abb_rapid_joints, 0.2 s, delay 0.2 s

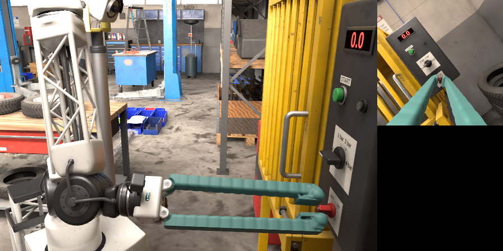R joints 13 15 142 -61 -78 65, 815 180 1001, 71 71 -1, 50 -51 -70, 17. Torso joints 167. Camera 1057 -296 1304, -74 61 -29, 64 77 0
MoveAbsJ [13.3,15.4,141.5,-60.5,-77.7,64.8], vmax, fine, tool0;
g_MoveTo 17.1;
Set_torso [167.3];

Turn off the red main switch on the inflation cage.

MoveAbsJ [13.1,15.7,141.7,-59.9,-78.2,64.3], vmax, fine, tool0;
g_MoveTo 0.2;
